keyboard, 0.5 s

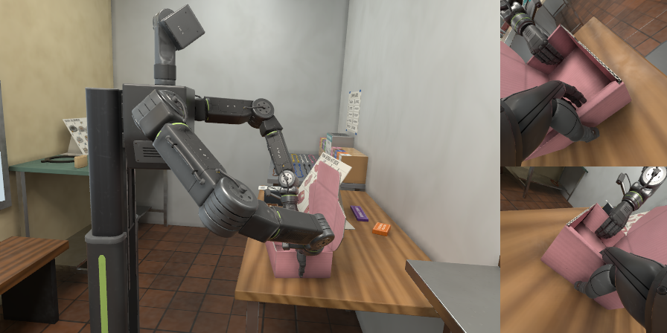R 169 483 923, 1 100 6, -4 -6 100, 5, tips 13 33 104, 18 50 105, 3 51 104, -11 52 102, -24 52 92. L 150 469 1161, -1 98 20, -11 -20 97, 49, tips 13 -10 105, 18 -72 105, 4 -72 105, -11 -69 102, -23 -70 92. Base. Camera 503, 1 19 98, 100 -4 0

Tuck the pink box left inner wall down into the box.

R> x5 L> w4 x5 ring 0 1 0
